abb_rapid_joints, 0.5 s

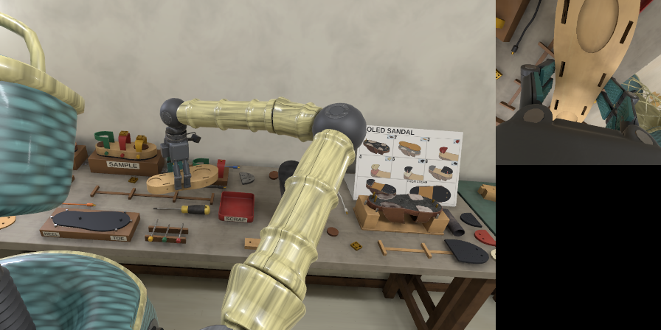R joints 118 33 65 101 -69 -78 -51, 740 -80 162, 0 0 -100, -93 -38 0, 82. Torso joints 539. Base. Camera -153 -215 787, 84 -9 -53, -6 -100 7
MoveAbsJ [117.7,32.7,65.1,101.1,-68.8,-77.5,-51.1], vmax, fine, tool0;
g_MoveTo 81.8;
Set_torso [539.0];
Set_base [0.0,0.0,0.0];

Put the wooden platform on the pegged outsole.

MoveAbsJ [116.5,22.0,65.3,100.8,-68.1,-72.8,-31.2], vmax, fine, tool0;
g_MoveTo 72.2;
Set_torso [538.0];
Set_base [-0.1,0.0,0.0];
